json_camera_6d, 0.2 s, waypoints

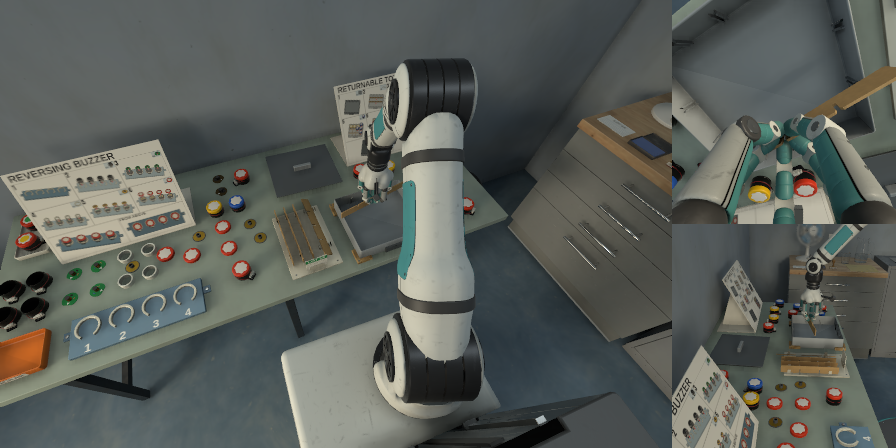R 126 -89 1022, 3 56 83, -52 -70 49, 9, tips 0 -11 146, 12 -5 146, 8 11 146, -8 11 146, -12 -5 146. Base. Camera 1687, 0 -58 -82
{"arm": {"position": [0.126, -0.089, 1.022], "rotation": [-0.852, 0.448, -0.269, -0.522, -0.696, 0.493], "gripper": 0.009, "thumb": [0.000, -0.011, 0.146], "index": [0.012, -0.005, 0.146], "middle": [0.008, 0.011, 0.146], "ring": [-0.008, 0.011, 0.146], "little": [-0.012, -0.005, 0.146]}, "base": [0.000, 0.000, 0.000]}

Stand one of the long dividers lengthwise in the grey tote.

{"arm": {"position": [0.146, -0.089, 1.032], "rotation": [-0.923, 0.340, -0.179, -0.382, -0.756, 0.532], "gripper": 0.000, "thumb": [0.000, -0.010, 0.145], "index": [0.008, -0.003, 0.144], "middle": [0.006, 0.007, 0.144], "ring": [-0.005, 0.007, 0.144], "little": [-0.009, -0.003, 0.144]}, "base": [0.000, 0.000, 0.000]}
